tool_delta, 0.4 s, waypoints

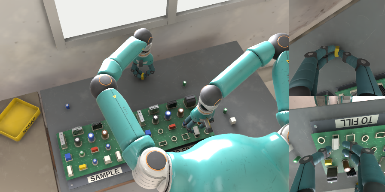R 212 1225 691, -7 100 5, -96 -6 -27, 26, tips 0 -22 145, 12 21 147, -12 21 147. L 0 1262 980, 0 100 0, 98 0 -22, 5, tips 0 11 144, 12 -11 146, -12 -11 146. Base. Camera 1289, 0 83 56, 100 -1 0

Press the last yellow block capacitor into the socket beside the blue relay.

R502496513498503495501t500500500i500500500m500500500 L499500500500500499495t500475486i500520490m500520490
